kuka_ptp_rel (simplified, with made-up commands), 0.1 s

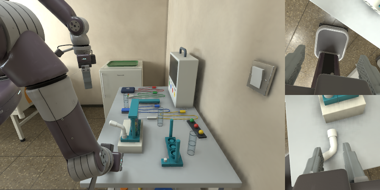R joints 30 42 49 76 74 47 -160, 448 -230 65, 32 62 -71, 89 -46 -1, 37. L joints -22 18 16 102 0 44 22, 412 46 268, 0 0 -100, 0 -100 0, 94. Torso joints 825. Base. Camera 396 -644 482, 34 85 -40, 93 -37 -1

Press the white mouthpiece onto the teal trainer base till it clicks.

R: PTP_REL {A1 -1.78, A2 0.96, A3 0.24, A4 -1.12, A5 1.70, A6 -0.43, A7 0.05}
